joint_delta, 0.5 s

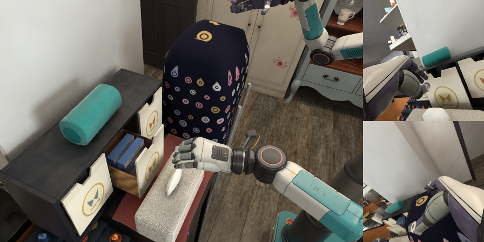R joints 44 28 -13 113 -126 67 -99, 581 -90 459, 23 93 -29, 97 -25 -3, 93, tips 15 -10 122, 21 103 119, 4 105 123, -13 105 119, -28 101 98. L joints 10 63 -20 106 -18 -36 100, 591 420 236, 75 -2 -66, -62 -38 -69, 7, tips 16 -38 121, 21 -60 122, 4 -59 122, -12 -61 120, -28 -63 108. Torso joints 550. Camera 444 827 763, 26 -68 -69, -91 -40 6

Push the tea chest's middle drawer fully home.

R500500500500501500499500 L601465418396525580411503t499503501i500500500m500498501r500500500l500500500
